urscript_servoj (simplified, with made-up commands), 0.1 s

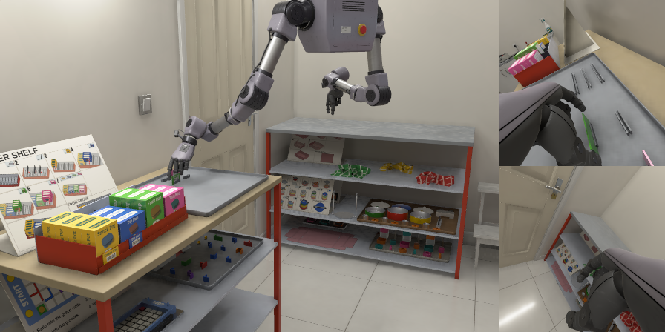R joints -18 0 123 -19 -73 30, 360 -321 219, 0 0 -100, 87 -50 0, 31, tips 15 15 124, 23 77 125, 5 43 74, -11 40 66, -27 38 59. L joints -1 26 59 -9 -73 131, 290 617 40, 14 9 -99, 60 -80 1, 48, tips 15 -4 125, 24 -89 126, 5 -44 74, -11 -40 66, -27 -38 59. Torso joints 737. Base. Camera -1470 1416 558, 81 -54 -25, -56 -83 -1
right: servoj([-0.3170, -0.0062, 2.1542, -0.3260, -1.2749, 0.5264])
right: rq_move(174)
right: set_thumb([0.015, 0.015, 0.124])
right: set_index([0.023, 0.077, 0.125])
right: set_middle([0.005, 0.043, 0.074])
right: set_ring([-0.011, 0.040, 0.066])
right: set_little([-0.027, 0.038, 0.059])
left: servoj([-0.0226, 0.4530, 1.0287, -0.1536, -1.2725, 2.2874])
left: rq_move(128)
left: set_thumb([0.015, -0.004, 0.125])
left: set_index([0.024, -0.089, 0.126])
left: set_middle([0.005, -0.044, 0.074])
left: set_ring([-0.011, -0.040, 0.066])
left: set_little([-0.027, -0.038, 0.059])
set_torso([0.737])
set_base([0.000, 0.000, 0.0000])

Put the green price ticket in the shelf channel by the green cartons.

right: rq_move(173)
right: set_thumb([0.015, 0.014, 0.124])
right: set_ring([-0.011, 0.040, 0.065])
left: rq_move(145)
left: set_thumb([0.015, -0.008, 0.125])
left: set_index([0.023, -0.083, 0.126])
left: set_little([-0.027, -0.037, 0.058])
